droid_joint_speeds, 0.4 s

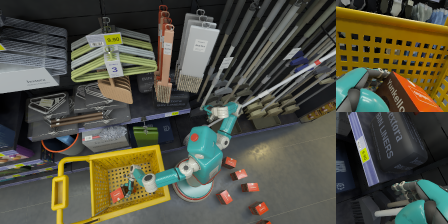R joints 152 56 -63 120 -69 116 -111, 278 -152 868, 0 0 -100, 100 0 0, 63, tips 10 -8 81, 14 69 82, 3 70 83, -8 70 80, -19 69 68. L joints 98 75 -127 78 -134 96 35, 248 524 552, 12 88 -45, 99 -16 -4, 63, tips 10 6 81, 14 -71 81, 3 -70 82, -8 -69 80, -19 -67 69. Torso joints 28. Camera 81 389 1880, 31 -32 -90, -62 -79 7

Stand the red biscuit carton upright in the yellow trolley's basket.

[0.00, 0.00, 0.00, 0.00, 0.00, 0.00, 0.00, 0.00, 0.000, 0.000, 0.000, 0.000, 0.000, 0.000, 0.000, 0.000, 0.000, 0.000, 0.000, 0.000, 0.000, 0.000, 0.000, -0.04, -0.03, -0.01, 0.07, -0.02, 0.08, 0.16, 0.19, -0.003, 0.000, 0.000, -0.003, -0.003, -0.002, 0.000, 0.000, 0.000, 0.000, 0.000, 0.000, 0.000, 0.000, 0.000, 0.000]
